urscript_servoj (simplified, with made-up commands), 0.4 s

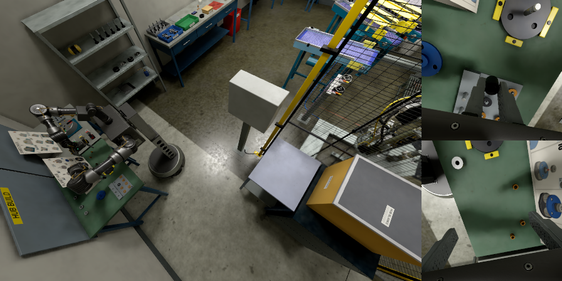R joints 127 24 -121 126 -59 19 94, 429 -179 1059, 0 0 -100, 100 6 0, 110. L joints 110 16 -115 113 -65 10 104, 465 124 979, 0 0 -100, -99 -16 0, 20. Torso joints 757. Base. Camera -126 1110 2245, -25 -35 -90, -69 72 -9
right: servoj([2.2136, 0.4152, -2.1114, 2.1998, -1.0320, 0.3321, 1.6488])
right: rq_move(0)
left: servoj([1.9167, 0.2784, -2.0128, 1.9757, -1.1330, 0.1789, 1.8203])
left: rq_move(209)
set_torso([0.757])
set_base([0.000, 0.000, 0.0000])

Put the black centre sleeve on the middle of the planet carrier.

right: servoj([2.2126, 0.4144, -2.1113, 2.2001, -1.0315, 0.3305, 1.6498])
left: servoj([1.8972, 0.0433, -1.9465, 1.8663, -1.1295, 0.2156, 1.8993])
left: rq_move(228)
